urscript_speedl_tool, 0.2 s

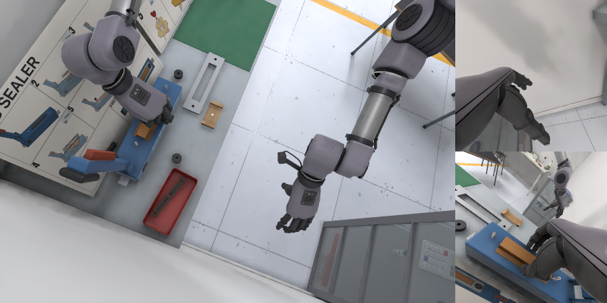R -69 696 299, 0 100 0, 94 0 -34, 37, tips 15 21 124, 23 72 125, 5 73 125, -11 40 66, -27 38 59. L 298 777 77, 0 100 0, 10 0 99, 96, tips 15 12 123, 26 -105 124, 5 -106 125, -16 -106 122, -40 -102 103. Base. Camera 774, 17 95 28, 98 -18 0

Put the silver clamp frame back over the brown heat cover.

speedl(in_tool([0.000, 0.000, -0.054, 0.00, 0.00, 0.00]), a=5) # right
rq_move(139) # right
set_thumb([0.000, -0.021, 0.000]) # right
set_index([0.000, 0.023, 0.000]) # right
set_middle([0.000, 0.021, 0.000]) # right
set_ring([0.000, 0.000, 0.000]) # right
set_little([0.000, 0.000, 0.000]) # right
speedl(in_tool([0.000, 0.000, 0.000, 0.00, 0.00, 0.00]), a=5) # left
rq_move(0) # left
set_thumb([0.000, 0.000, 0.000]) # left
set_index([0.000, 0.000, 0.000]) # left
set_middle([0.000, 0.000, 0.000]) # left
set_ring([0.000, 0.000, 0.000]) # left
set_little([0.000, 0.000, 0.000]) # left
set_base([0.000, 0.000, 0.00])
